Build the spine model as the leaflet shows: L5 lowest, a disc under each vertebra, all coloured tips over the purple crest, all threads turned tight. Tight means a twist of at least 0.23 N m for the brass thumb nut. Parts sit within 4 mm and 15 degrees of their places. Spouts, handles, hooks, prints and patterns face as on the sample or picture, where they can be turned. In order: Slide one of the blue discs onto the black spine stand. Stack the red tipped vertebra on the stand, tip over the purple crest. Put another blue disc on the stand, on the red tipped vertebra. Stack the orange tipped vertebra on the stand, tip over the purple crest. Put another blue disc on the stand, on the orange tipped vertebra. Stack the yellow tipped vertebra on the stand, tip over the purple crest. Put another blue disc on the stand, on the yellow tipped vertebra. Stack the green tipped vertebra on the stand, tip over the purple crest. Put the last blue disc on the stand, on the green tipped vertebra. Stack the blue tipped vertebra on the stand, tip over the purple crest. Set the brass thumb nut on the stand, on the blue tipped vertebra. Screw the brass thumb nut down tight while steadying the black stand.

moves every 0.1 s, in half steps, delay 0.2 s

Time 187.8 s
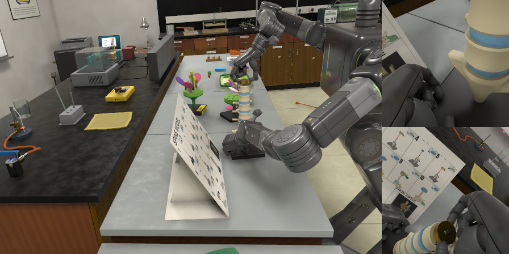C524 R547585544500600499401500516016t517525606i517568607m507544564r490541557l478541551e582526618 L539653532529587541582500443015t517474606i517432608m506457574r490460566l479461559e561593423

R500498497503592500500m500501499r500502499l500501500e462440404
R499498499503566500500e486442426
R499498499501536499500
hold
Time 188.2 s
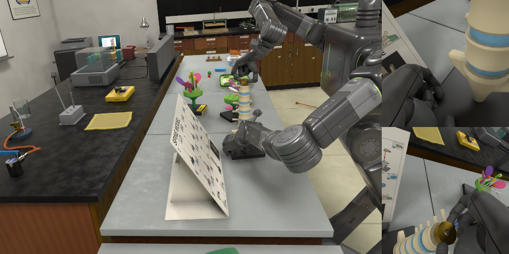C524 R547585543499600500431500572017t517525606i517568608m507545563r490543556l478542551e574515600 L539653532529587541582500443014t517474606i517432608m506457574r490460566l479461559e561593423

hold
Rt501509498
Rt500504498i501495498
R497500500500498500500t500500499i500501500
R497500500500490500500t500499500 Lt499502501
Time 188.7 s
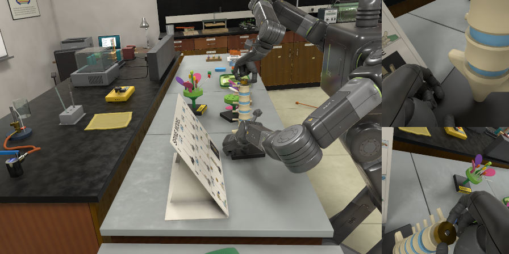C524 R547584543500600500435500576017t516524607i517568608m507545563r490543556l478542551e574513598 L539653532529587541582500443014t517474606i517432608m506457574r490460566l479461559e561593423

R497500500500478497500t500498500i500502500
R497498500500450497500t500497500i500502500e523506539
R499500501500426497500t500496500i500504500 Lt498502501
R501500501500406500500t500496500i499505500m500499505r500499502l500500502
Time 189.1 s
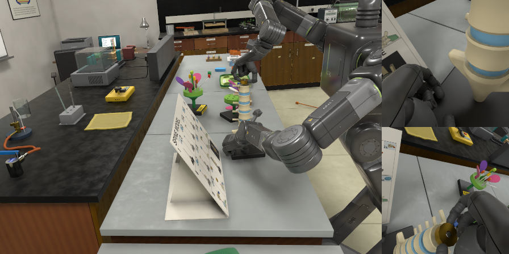C524 R546584543500600500418500558022t516521607i517571608m507545563r490543556l478542551e576514602 L539653532529587541582500443015t518474606i517432607m506457574r490460566l479461559e561593423

R503498500500396500500m500499506r500498506l501498505e560542600
R503498500500392500500t500499500m500500506r500498504l500499503
R501498499500392500500t500501500m500500506r500497504l501498505e571550585
R501498499497400500500m500499505r500498504
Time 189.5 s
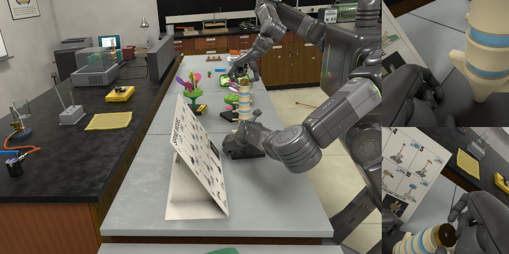C524 R546585543500600501400500499026t516518607i516575608m507544568r490541560l478540555e587521620 L539653532529587541582500443015t517475606i517432607m506457574r490460566l479461559e561593423

R500498497497406500500
R500498497499410499500m500500502l500500502 Lt498501501
R499498496500412500500r500501502
R499498496499412501500
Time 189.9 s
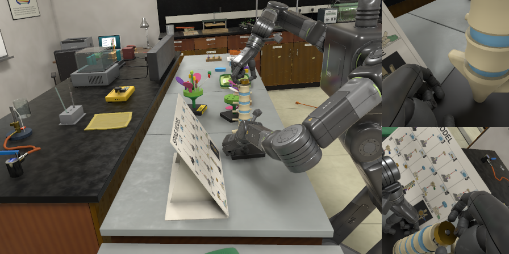C524 R546585543500600501423501436025t516519607i516575608m507543574r490539564l479539558e596531630 L539653532529587541582500443015t517475606i517432607m506457574r490460566l479461559e561593423

R500498494499408501500e476558501
R500498497500404500500
R503500497500398500500 Lt498501500
R502498496500396500500
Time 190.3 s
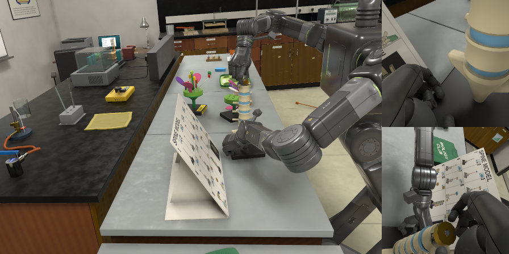C524 R546585543500600501484501401025t516519607i516575608m507544574r490540566l478539559e592540631 L539653532529587541582500443015t517475606i517432607m506457574r490460566l479461559e561593423

R503498494500410500500
R503498494500432500500
R503498497500462500500 Lt499500500
hold
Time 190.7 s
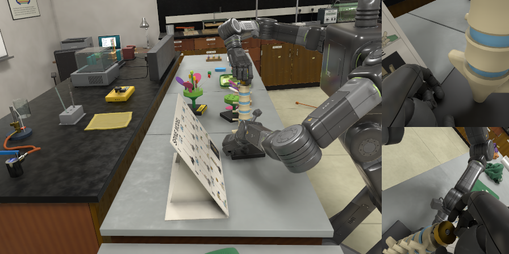C524 R546585542500600500537500407025t516519607i516575608m507544574r490540566l478539559e581545623 L539653532529587541582500443015t517475606i517432607m506457574r490460566l479461559e561593423

R503498500500498500500 Lt498499500
Li499499501
hold
Rt501504500i501495500
Lt499500500
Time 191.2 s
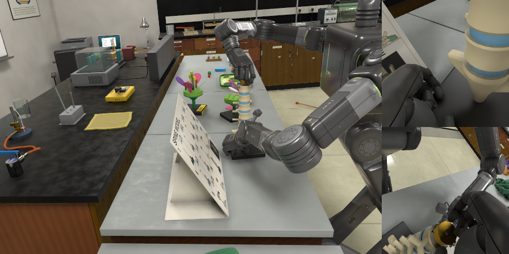C524 R546584542500600500543500410025t516519607i516575608m507544574r490540566l478539559e580545622 L539653532528587541582500443015t517474606i517432607m506457574r490460566l479461559e561594423

R501500499500504500500i501495500
R501498499500508500500i500495500
R501498499500518500500t500501500i500495500
R501498499501534501500t500503500i500500499
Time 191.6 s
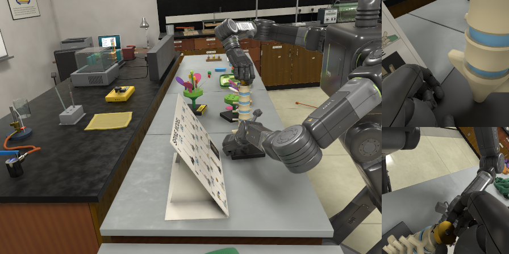C524 R546585542500600500540499408018t517523607i517569608m507544574r490540566l478539559e581545622 L539653532528587541582500443015t517474606i517432607m506457574r490460566l479461559e561594423

R501500501501558501500t500501499i501498499e540488531
R501498501500586500500t500505498i501494497m500500497r500500498l501500498
R501496501500602500500t501509497i502489496r500500497e561472539
R501496501499600501500t501510497i502489496m500500497r500500497l501500497e556462530
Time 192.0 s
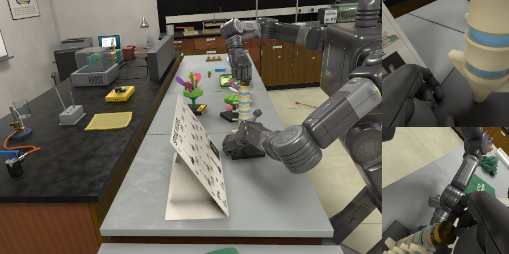C524 R546585543500600501503501400016t517524606i518568607m507544573r490540565l479539559e588543628 L539653532528587541582500443015t517474606i517432607m506457574r490460566l479461559e561594423

R501496501499594501500t501511496i502487495m500500497r500500497
R503498500500588500500m500500497r500500497l501500498
R501498499500588500500m500500497r500500497l500500498e506466495
R501498499500590500500m500500497r500500497l500500498e491456481
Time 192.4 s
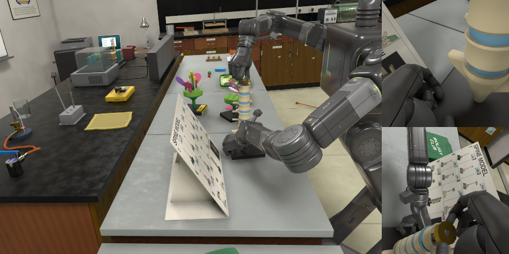C524 R546585543500600500440500420015t517525606i518567608m507544569r490540561l479539556e596536632 L539653532528587541582500443015t517474606i517432607m506457574r490460566l479461559e561593423

R501498499500592500500m500500497l500500498
R501498499500592500500m500500497r500501498l500501498e458452455
R501498499500600500500
R500498497501608499500m500501498r500501498l500501498e428442414
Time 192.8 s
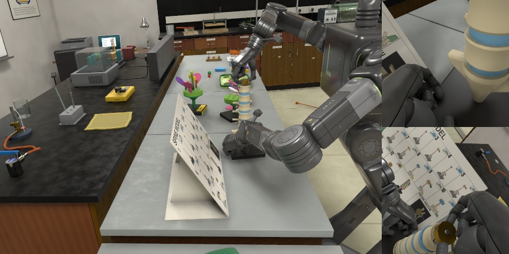C524 R546585543500600499402500479015t517525606i517567608m507544565r490540558l479540553e592528627 L539653532528587541582500443015t517474606i517432607m506457574r490460566l479461559e561594423

R500498497501616499500
R499498499503616500500e429452389 Lt500500501
R499498499503602500500m500500499r499502499l500501499 Li500499501
R499498499503580500500e464472427
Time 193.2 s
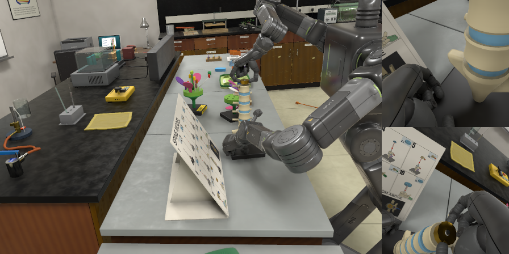C524 R547585543500600499411500546016t517525607i517567608m507545563r491541556l478541551e578518608 L539653532528587541582500443015t517474606i517432608m506457574r490460566l479461559e561594423

R499498499500548500500
R497498500500522500500e497486479 Li499500501
hold
hold
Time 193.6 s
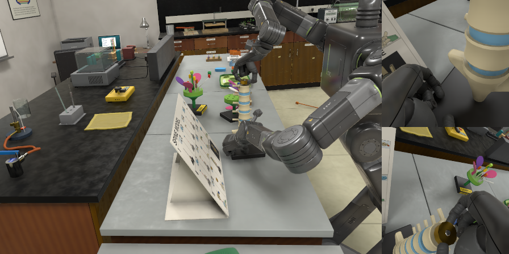C524 R547585543499600500435499576016t516525607i517567608m507545563r490543556l478542551e574514598 L539653532528587541582500443015t517474606i517432608m506457574r490460566l479461559e561594423

hold
R497498500500498497500t502507497i501492496
R497498500500496497500t500502499i500498499
R497498500499490499500t500499500i500501500 Lt500501500
R497498500500478500500t500498500i500502500
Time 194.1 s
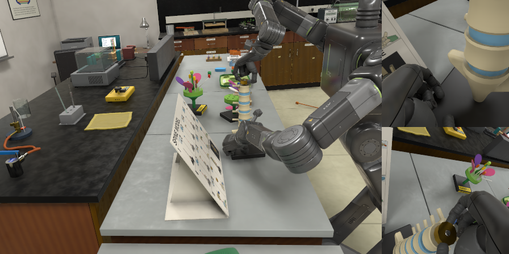C524 R547585543500600500435500576016t516525607i517567608m507545563r490543556l478542551e574513598 L539653532528587541582500443015t517474606i517432608m506457574r490460566l479461559e561594423

R497500500500450497500t500498500i500502500
R499500501500424497500t500498500i500503500
R501500501499406499500t498494500i499506500m500499503r500499502l500499501e551528587
R501500501500396500500m500499507r500497503l501498505
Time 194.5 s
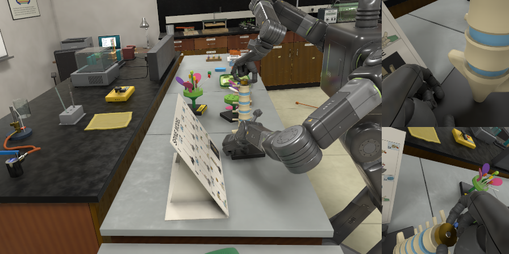C524 R546585543500600500419500558020t516522607i517569608m507545563r490543556l478542551e577516606 L539653532528587541582501443015t517474606i517432608m506457574r490460566l479461559e561594423

R503498500500392500500t499496499m500498507r500498506l500499504
R501498499500392500500t501501499i500501499m500500506r500499504l501498504
R500498497500396500500t502502499m500500505l501499504e564550572
R500498497497404500500r500500502l501499504
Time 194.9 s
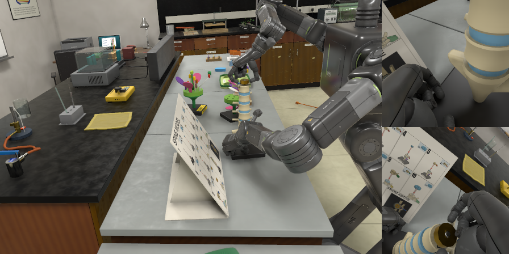C524 R546585543500600500400500491027t515517607i516575608m507543570r490540561l478540555e590525624 L539653532528587541582500443015t517475606i517432608m506457574r490460566l479461559e561594423

R502498496497408500500t501501500r500500502
R500498497497412500500r500500502
R499498496499414501500r500500502
R499498496499408501500r500500502e475560499
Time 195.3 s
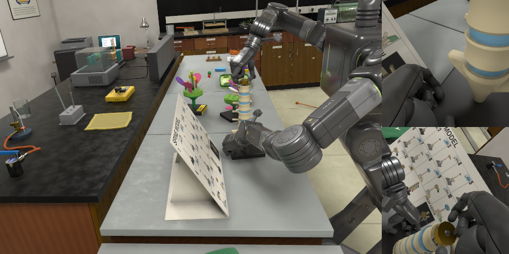C524 R546585543500600500428501431025t516519606i516575607m507543574r490540563l479539559e597533631 L539653532528587541582500443015t517475606i517432608m506457574r490460566l479461559e561594423

R502498496500402500500r500500502
R503500497500398500500
R502498496500396500500
R503498494500412500500 Li499498500
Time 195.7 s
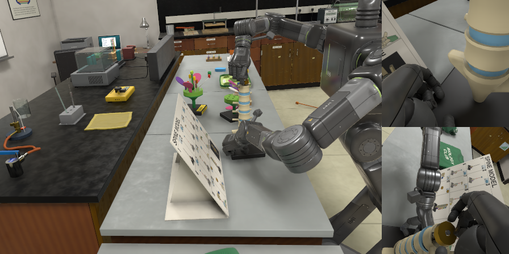C524 R546585543500600500485500401025t516519606i516575607m507543574r490540566l479539559e589542629 L539653532528587541582500443015t517475606i517432608m506457574r490460566l479461559e561594423

R503498494499432501500
R503498497499462501500
hold
hold
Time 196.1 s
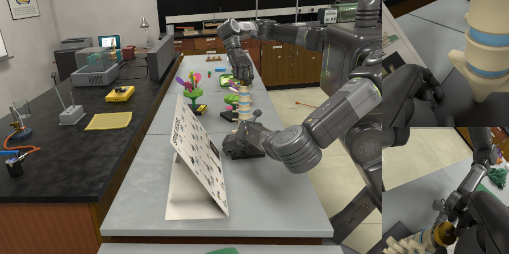C524 R546585542500600499540499408025t516519606i516575607m507543574r490540566l479539559e580546622 L539653532528587541582500443015t517474606i517432607m506457574r490460566l479461559e561594423

Li499499501
hold
Rt500504500i500495500 Lt499501500
hold
R503498500501502501500i500495500
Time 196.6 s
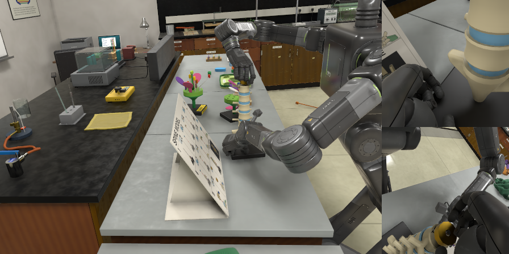C524 R546585542500600499542499409023t516520606i516574607m507543574r490540566l479539559e580546622 L539653532528587541582500443015t517475606i517432607m506457574r490460566l479461559e561594423

R503498500501506501500i500495500 Lt499500501
R501498499500518500500i500498500e512492510 Lt500498501i500502500
R500498500500534500500 Lt500495499i501505498m500500497r500500497l500500498
R501498501500560500500t501505498i501495497m500500498r500501498l500501499 Lt500492498i501508497
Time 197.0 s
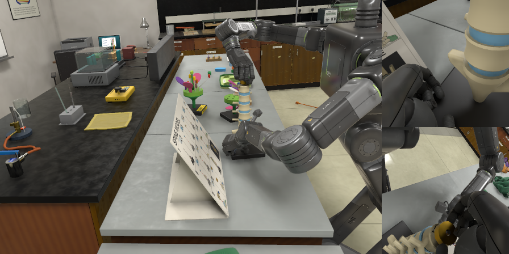C524 R546585542500600500537500407018t516523606i517569608m507543574r490540566l479539559e581545623 L539653532528587541582500443015t517474606i517432607m506457574r490460566l479461559e561593423

R501500501500588500500t501509497i502490496m500500497r500500497l501500497 Lt500494499i501504499m500500497r500500497l501500497
R501498501500602500500t501510497i502490496m500500497r500500497l501500497e561472539 Lt499503502i499495502m500500502r500500502l500500502
R501496501500600500500t501511497i502489496m500500497r500500497l501500497e553458527 Lm500500502r500500502l500500502
R501496501500592500500m500500497r500500497 Lt499506503m500500502r500500502
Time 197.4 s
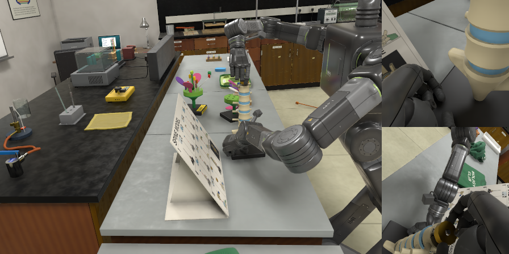C524 R546585543500600501484501401016t517525606i518567607m507543571r490540563l479539557e591542630 L539653532529587541582500443008t518470605i518437606m506457571r490460563l479461557e561593423

R501498499500588500500i501488496m500500497r500500497l500500498 Lt498506502i499496501m500500502r500500501
R501498499499588501500m500500497r500500497l500500498 Li499497501
R501498499499590501500i502488495m500500497l500501498e492456483 Lt499506502
R500498500500592500500t501511496m500500497r500501497l500501498 Lt499505502i500499501
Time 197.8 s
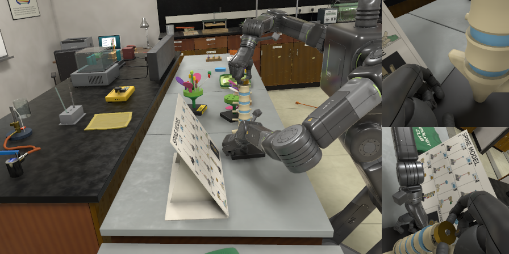C524 R546585543500600500429500430015t517525607i517567608m507543567r490540560l479539554e596535632 L539653532528587541582500443014t517473606i517432607m506457574r490460566l478461559e561593423

R500498500500594500500
R500500497500600500500m500501498l500501499e440450438
R500500497500608500500r499501499l500501499
R499500499500614500500e426446400
